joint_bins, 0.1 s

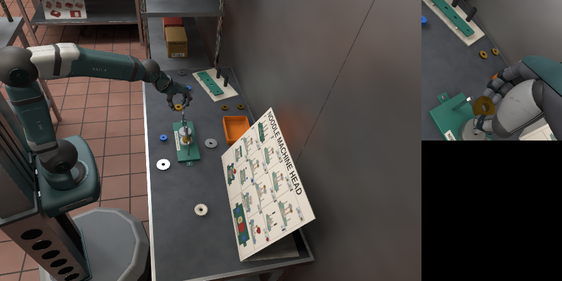R joints -5 -5 119 29 1, 517 57 150, 0 1 -100, 100 8 0, 27, tips 15 25 124, 24 67 125, 7 67 125. Torso joints 505. Base. Camera 193 -738 883, 36 58 -73, 89 -46 7

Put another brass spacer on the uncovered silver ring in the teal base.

132 129 129 125 130 31 128 128 128 128 128 128 128 128 128 128 128 128 128
